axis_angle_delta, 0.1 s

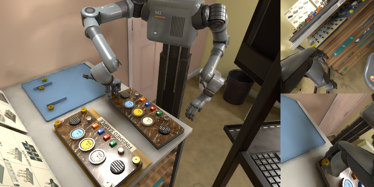R 481 -167 928, 1 1 -100, -100 -6 -1, 18, tips 16 28 123, 25 64 124, 6 62 124, -13 41 59. L 253 251 782, 0 -1 -100, -87 50 0, 80, tips 17 2 123, 28 -94 124, 6 -95 125, -17 -96 121. Base. Camera 1131 313 1533, -72 -35 -60, -44 90 1

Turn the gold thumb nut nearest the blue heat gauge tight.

right position: -0.2 -0.1 0.0; rotation: 0.00 0.00 -1.00 27.0; gripper: 0.3; thumb: 0.4 2.4 -0.9; index: -0.1 -1.3 -0.4; middle: 0.0 -0.8 -0.3; ring: 0.0 0.1 -0.2
left position: -0.1 0.0 0.0; rotation: 0.31 -0.95 -0.08 0.1; gripper: 8.0; thumb: 0.0 0.0 0.0; middle: 0.0 0.1 0.0; ring: 0.0 0.0 0.0
base: 0.0 0.0 0.0
